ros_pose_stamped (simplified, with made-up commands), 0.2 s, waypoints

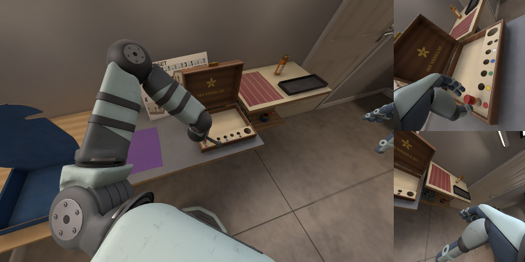R 459 -279 382, -1 0 -100, 100 0 -1, 81, tips 13 -10 103, 18 89 104, 3 90 105, -11 90 102. L 463 141 85, 0 1 -100, -99 -16 0, 28, tips 13 -19 104, 20 -59 105, 6 -60 105, -9 -34 52. Base. Head 24 55. Camera 121 28 650, 52 23 -82, 41 -91 0
right_pose: {position: {x: 0.4586, y: -0.2787, z: 0.3824}, orientation: {x: -0.707, y: -0.707, z: 0.004, w: 0.003}}
right_gripper: {position: 0.0806}
right_thumb: {thumb_x: 0.0125, thumb_y: -0.0103, thumb_z: 0.1033}
right_index: {index_x: 0.0178, index_y: 0.0890, index_z: 0.1043}
right_middle: {middle_x: 0.0033, middle_y: 0.0896, middle_z: 0.1053}
right_ring: {ring_x: -0.0106, ring_y: 0.0899, ring_z: 0.1022}
left_pose: {position: {x: 0.4629, y: 0.1411, z: 0.0851}, orientation: {x: -0.761, y: 0.649, z: 0.005, w: 0.004}}
left_gripper: {position: 0.0283}
left_thumb: {thumb_x: 0.0131, thumb_y: -0.0186, thumb_z: 0.1044}
left_index: {index_x: 0.0202, index_y: -0.0592, index_z: 0.1053}
left_middle: {middle_x: 0.0055, middle_y: -0.0598, middle_z: 0.1052}
left_ring: {ring_x: -0.0088, ring_y: -0.0340, ring_z: 0.0525}
base: {forward: 0.0000, left: 0.0000, turn_left: 0.000}
head: {pan: 0.420, tilt: 0.960}

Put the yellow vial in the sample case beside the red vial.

right_pose: {position: {x: 0.4578, y: -0.2790, z: 0.3826}, orientation: {x: -0.707, y: -0.707, z: 0.004, w: 0.002}}
left_pose: {position: {x: 0.4598, y: 0.1569, z: 0.1187}, orientation: {x: -0.772, y: 0.636, z: 0.005, w: 0.004}}
left_gripper: {position: 0.0287}
left_thumb: {thumb_x: 0.0132, thumb_y: -0.0188, thumb_z: 0.1045}
left_index: {index_x: 0.0202, index_y: -0.0594, index_z: 0.1053}
left_middle: {middle_x: 0.0055, middle_y: -0.0606, middle_z: 0.1052}
left_ring: {ring_x: -0.0088, ring_y: -0.0336, ring_z: 0.0542}
